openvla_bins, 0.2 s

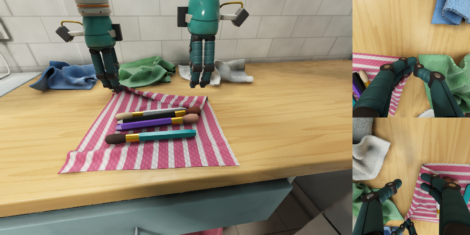R 47 -100 355, -1 74 67, 9 67 -74, 39, tips 0 -29 145, 12 27 147, -12 27 147. L -158 -84 384, 1 81 59, -8 -58 81, 0, tips 0 2 145, 12 3 144, -12 -6 147. Base. Head -11 35. Camera 1058, 0 -82 -57

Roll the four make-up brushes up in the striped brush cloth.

127 137 114 117 130 128 80 128 128 128 128 128 128 128 128 128 128 128 128 128 128 128 0 128 128 128 128 128 128 128 128 128 128 128 128 128 128
